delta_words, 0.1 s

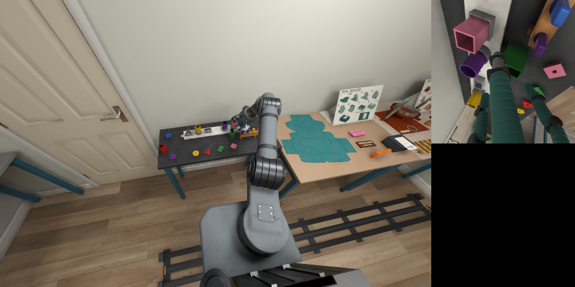R 131 775 755, -48 86 19, 80 51 -32, 79. Base. Head -9 52. Camera 883, 0 79 61, 100 0 0

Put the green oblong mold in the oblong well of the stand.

R left 3 down 4 away 1 tipaway 0 B500500500
